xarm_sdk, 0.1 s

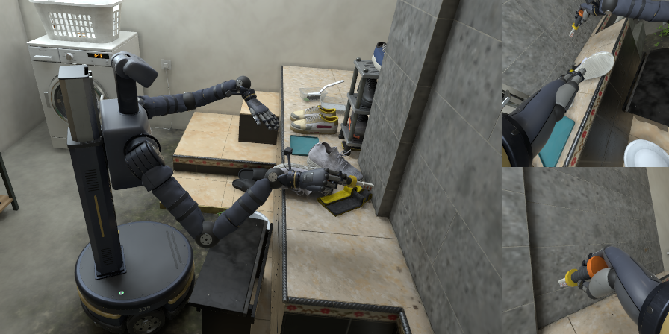R 665 -510 892, 92 -23 -31, 5 -71 70, 11, tips 14 33 123, 24 64 126, 5 54 124, -10 43 56, -22 41 51. L 605 65 817, 6 -19 -98, -32 93 -20, 30, tips 56 -104 74, 27 -144 97, 4 -153 102, -18 -145 97, -40 -123 85. Base. Camera -24 -1339 1564, 34 78 -53, 93 -36 6
right.set_servo_cartesian([664.6, -509.7, 891.9, 113.8, -40.3, 59.9])
right.set_gripper_position(99)
right.move_thumb(14.2, 32.8, 123.3)
right.move_index(23.8, 63.8, 125.9)
right.move_middle(5.5, 54.1, 124.0)
right.move_ring(-10.3, 42.9, 55.6)
right.move_little(-21.9, 41.4, 50.6)
left.set_servo_cartesian([604.9, 65.3, 816.6, -168.5, -0.1, -161.1])
left.set_gripper_position(261)
left.move_thumb(55.8, -103.9, 74.3)
left.move_index(27.0, -143.7, 96.9)
left.move_middle(4.1, -153.1, 101.7)
left.move_ring(-17.9, -145.4, 97.0)
left.move_little(-39.7, -122.6, 85.1)
base.move(0.0, 0.0, 0.0)

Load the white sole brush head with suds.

right.set_servo_cartesian([664.5, -509.7, 892.1, 113.8, -40.3, 59.9])
right.set_gripper_position(0)
right.move_thumb(21.7, 64.9, 108.3)
right.move_index(18.9, 33.9, 111.2)
right.move_middle(6.1, 53.2, 123.4)
right.move_ring(-10.7, 42.3, 55.9)
right.move_little(-21.5, 41.4, 50.7)
left.set_gripper_position(263)
left.move_thumb(55.8, -104.3, 74.5)
left.move_index(26.9, -143.7, 96.9)
left.move_middle(4.1, -153.8, 101.9)
left.move_ring(-17.9, -145.3, 97.1)
left.move_little(-39.6, -122.3, 85.4)
base.move(-5.1, 0.0, 1.2)
